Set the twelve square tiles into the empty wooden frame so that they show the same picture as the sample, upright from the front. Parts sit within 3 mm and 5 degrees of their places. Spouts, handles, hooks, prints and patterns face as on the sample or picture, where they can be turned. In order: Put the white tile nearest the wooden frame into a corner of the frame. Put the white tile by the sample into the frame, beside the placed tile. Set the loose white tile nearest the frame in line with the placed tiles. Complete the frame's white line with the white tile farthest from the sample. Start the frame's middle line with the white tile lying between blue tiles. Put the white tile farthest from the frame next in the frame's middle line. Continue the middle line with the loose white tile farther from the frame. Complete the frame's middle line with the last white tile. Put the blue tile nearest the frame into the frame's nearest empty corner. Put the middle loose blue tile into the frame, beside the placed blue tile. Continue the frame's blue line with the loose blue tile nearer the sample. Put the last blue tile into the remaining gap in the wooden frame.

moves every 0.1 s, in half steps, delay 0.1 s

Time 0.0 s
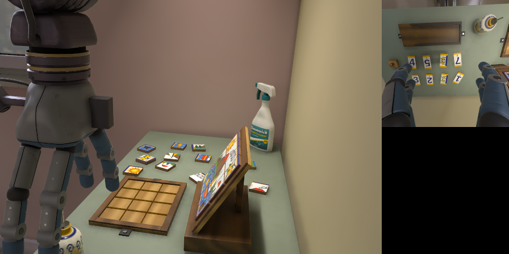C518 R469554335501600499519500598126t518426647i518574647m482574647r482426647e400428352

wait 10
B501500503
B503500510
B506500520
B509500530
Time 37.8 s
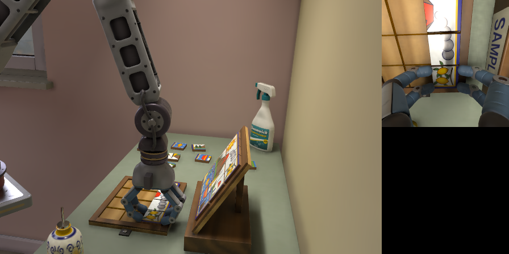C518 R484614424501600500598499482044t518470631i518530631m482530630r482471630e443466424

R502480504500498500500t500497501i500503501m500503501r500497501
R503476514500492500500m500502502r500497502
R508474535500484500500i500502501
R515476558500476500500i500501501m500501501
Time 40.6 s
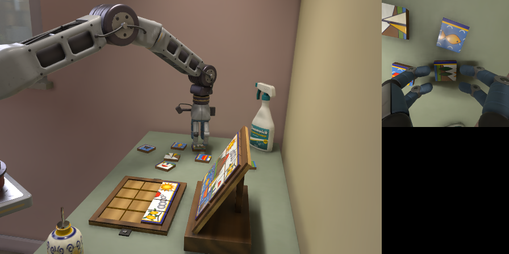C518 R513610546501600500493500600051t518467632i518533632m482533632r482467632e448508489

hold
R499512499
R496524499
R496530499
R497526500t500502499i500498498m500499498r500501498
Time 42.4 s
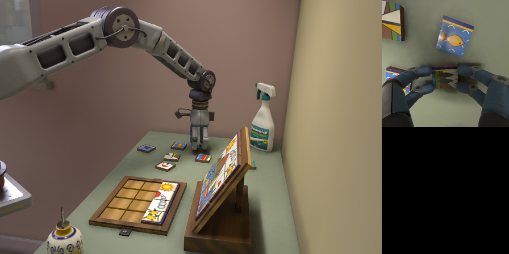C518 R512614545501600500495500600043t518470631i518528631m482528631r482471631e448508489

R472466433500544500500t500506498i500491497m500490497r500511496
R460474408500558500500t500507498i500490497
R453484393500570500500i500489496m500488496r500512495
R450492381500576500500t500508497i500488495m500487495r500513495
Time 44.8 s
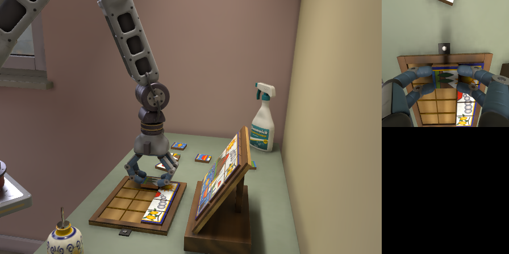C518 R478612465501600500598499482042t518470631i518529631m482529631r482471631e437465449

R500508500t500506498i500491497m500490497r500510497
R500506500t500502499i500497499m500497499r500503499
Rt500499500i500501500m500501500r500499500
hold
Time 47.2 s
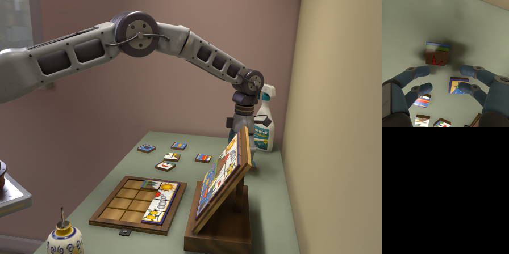C518 R546607506500600499508500400050t518467632i518533632m482533632r482467632e465512467

R536516523500520497500
R517506511
R507506504
R501498501501500499500
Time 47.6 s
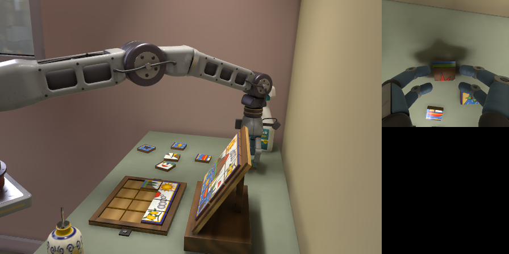C518 R553610511501600499496499400050t518467632i518533632m482533632r482467632e469530470

hold
hold
R503512500
R504524501
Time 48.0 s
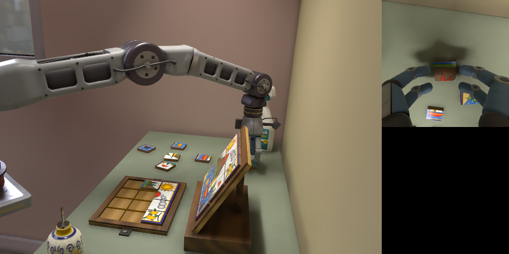C518 R553610511501600500496500400050t518467632i518533632m482533632r482467632e469529470

R503532503500502500500
R501526501t500502499i500499499m500499499r500502499
R500516500t500503499i500496499m500496499r500504499
R500510500t500502499i500499499m500499499r500501499
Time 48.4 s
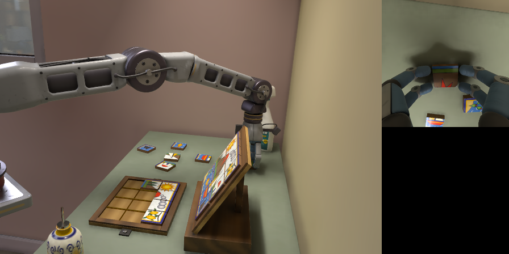C518 R554615511501600500495500400048t518468631i518532631m482532631r482468632e470534470

R500504500t500504499i500496499m500496499r500503499
Ri500495500m500495500r500505500
Rt500498501m500499500r500505500
Rt500503499i500498499m500498499r500502499
Rt500506498i500495497m500494497r500506497
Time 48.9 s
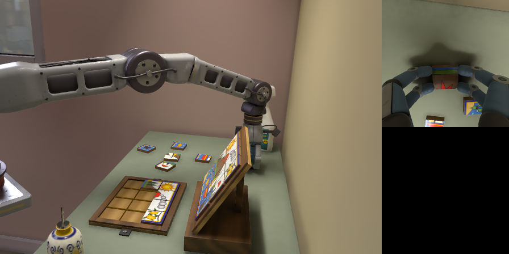C518 R554616511501600500495500400043t518470631i518529631m482530631r482470632e470534470

R500500500
R500494500r500505498
R499484499500498500500
R493470496501492499500t500506498i500493498m500494498
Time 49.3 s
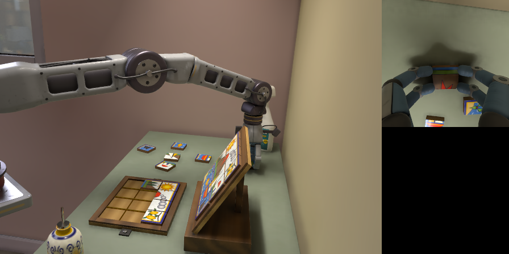C518 R553616511501600500495500400043t518471631i518529630m482529630r482472630e470534470

R486462489500484500500m500493498r500506498
R472458480500470500500t500507498i500492497m500492497r500507498
R458466469500454500500i500491497m500491497r500508498
R441472455500434500500t500508497i500490496m500490496r500509497
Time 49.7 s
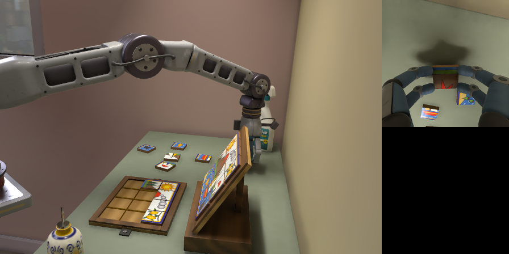C518 R551610509501600500506500400042t518471631i518529630m482529630r482472630e468522469

R428484446500420500500t500509497i500489496m500489496
R420492439500412500500
R419496437500410500500
R419502437499410501500
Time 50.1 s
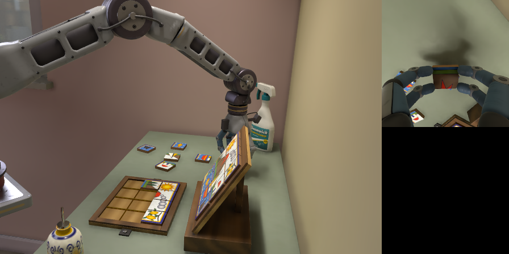C518 R537605499502600501555500417042t518471631i518529630m482529630r482472630e460499463

R417500439499410501500
R419500440499410501500
R420500439499410501500
R420502439499410501500
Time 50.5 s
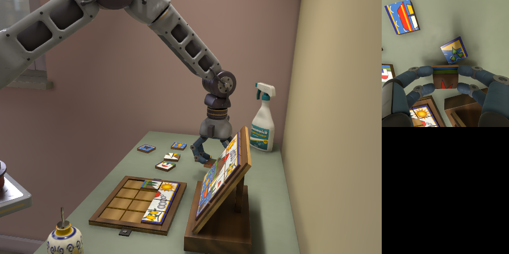C518 R521606486502600501594499465042t518471631i518529630m482529630r482472630e453484457

R420500439500410500500
R419498440500410500500
R420500439499410501500
R420500439499410501500
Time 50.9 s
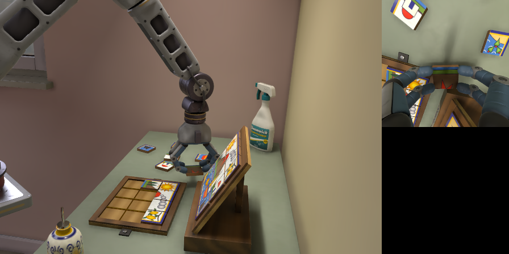C518 R505606474502600501596498527042t518471631i518529630m482529630r482472630e445473451

R420500439499410501500
R420502439500410500500
R423506442500412500500
R432510450500424500500
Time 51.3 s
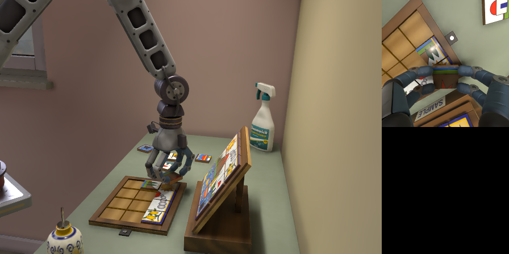C518 R489606462501600501562499578042t518471631i518529630m482529630r482472630e438465444

R446512461497440500500
R464514474497458500500
R480510484499474501500
R491506492
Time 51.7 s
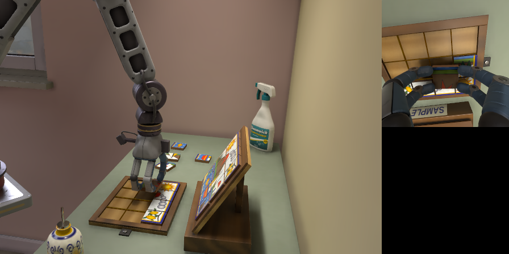C518 R477609453502600500522499597042t518471631i518529630m482529630r482472630e435462441

R497502497500496500500
hold
hold
R497506500
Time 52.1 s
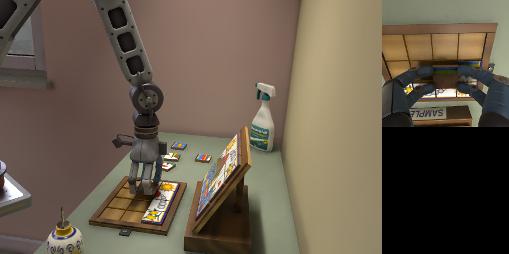C518 R476610452501600500517499599042t518471631i518529630m482529630r482472630e435462440

R496514502
R496518502499500501500
R499516501
R500512500
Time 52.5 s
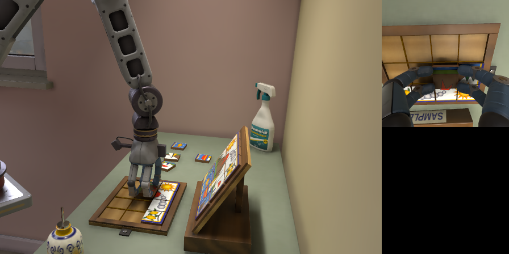C518 R475612452501600500517500599042t518471631i518529630m482529630r482472630e437463441

R500508500t500507497i500491498m500491498r500507498
R500504500t500502499i500497499m500497499r500503499
R500504500t500499500i500501500m500501500r500499500
R500502500
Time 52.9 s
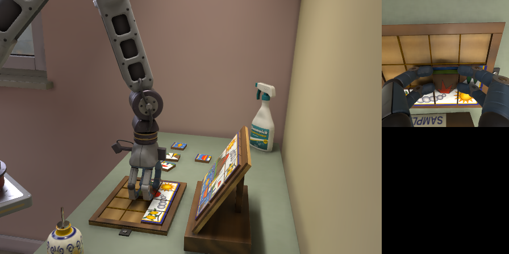C518 R475614452501600500517500599042t518471631i518529631m482529631r482472631e438465442

R500498500t500498500i500502500m500502500r500498500
R500492500
R499484501500502500500r500498500
R502478510500508500500t500497501i500503502m500503502r500497501
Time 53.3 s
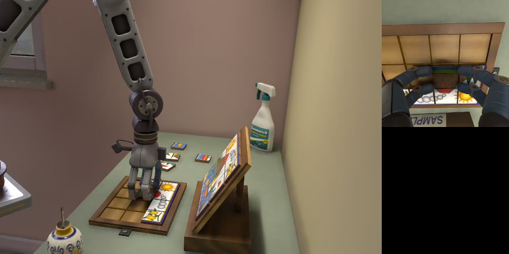C518 R475613452501600500517500599045t518469631i518531630m482531630r482470631e438464442

R505474521500516500500i500502502m500502502
R511476544500528500500r500498501
R515480566500542500500r500499501
R520486593500558500500
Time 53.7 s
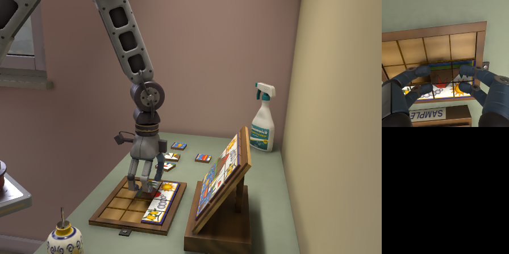C518 R476608457501600500528500596050t518467632i518533632m482533632r482468631e434462443

R523490610500570500500
R525496619500576500500
R525500622500578500500
R525500622501578499500
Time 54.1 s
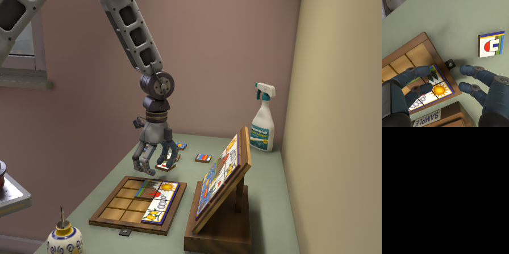C518 R481606477501600499567500574051t518466632i518533632m482533632r482467632e434465454

R525500619501578499500
R525504619501578499500
R523508618503576500500
R520512604503566500500
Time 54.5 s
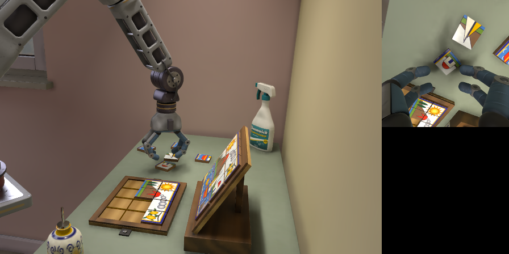C518 R486606502501600499596499529051t518466632i518533632m482533632r482467632e435472467

R518514583500554500500
R513516556500538500500
R508516535501524499500
R502510516
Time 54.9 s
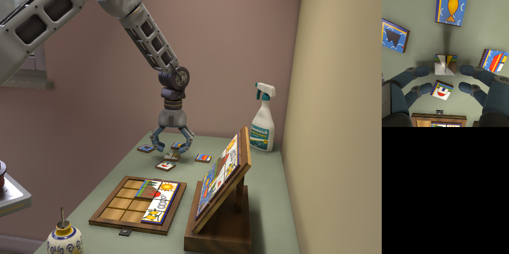C518 R489609520500600499600500490051t518466632i518533632m482533632r482467632e437480476

hold
R500500500500500500500
hold
hold
R500512500
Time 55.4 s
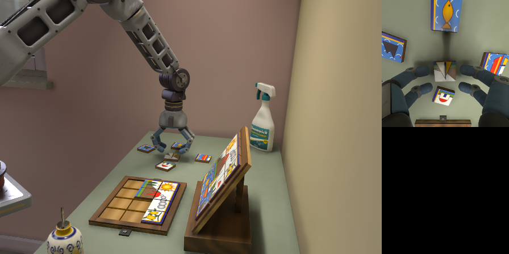C518 R489610522501600500599499485051t518466632i518533632m482533632r482467632e438482478

R500524500
R500530500
R500524500t500502498i500499498m500499498r500501498
R501518501t500503499i500497499m500497499r500503499
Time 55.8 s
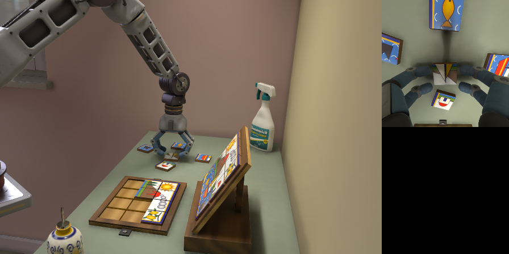C518 R489614522501600500599499486051t518466632i518533632m482533632r482467632e439484479

R500510500t500502499i500499499m500499499r500501499
R500504500t500504500i500496500m500496500r500504500
Rt500499501i500495500m500495500r500501500
Rt500498501i500495500m500495500
